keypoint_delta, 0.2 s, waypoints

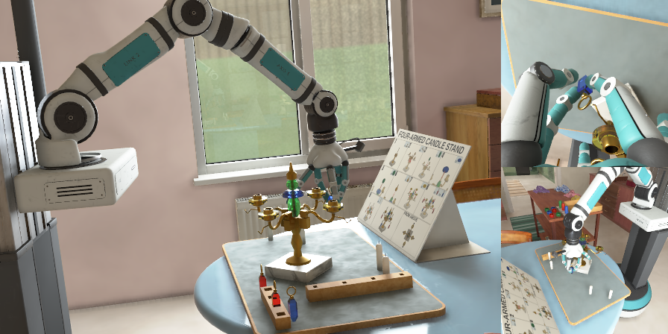R 182 379 1619, 6 100 8, -59 10 -80, 158, tips 0 -26 146, 14 -4 150, 69 95 129, -69 95 129, -13 -3 149. Base. Camera 543, -2 17 99, 100 9 0

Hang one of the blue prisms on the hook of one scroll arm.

R491521494497500497502500504t500500500i489501495m499499501r500499500l510502495 B500500500
